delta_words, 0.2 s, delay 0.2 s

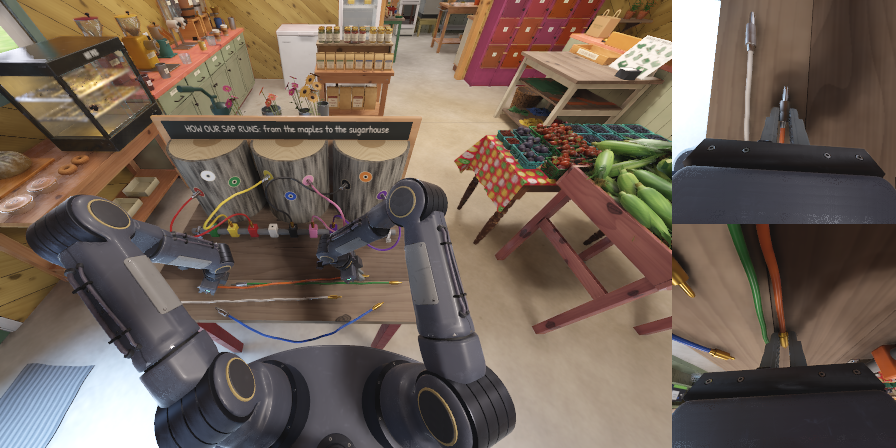R 91 757 386, 50 86 4, -7 0 100, 12. L -451 757 344, -50 86 0, 1 0 100, 14. Base. Head 0 50. Camera 773, 0 77 64, 100 0 0

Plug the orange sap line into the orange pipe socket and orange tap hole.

R left 1 up 42 near 12 tipaway 1 cw 1 tipleft 2 close 12 L up 40 near 10 cw 2 close 14 B500500500
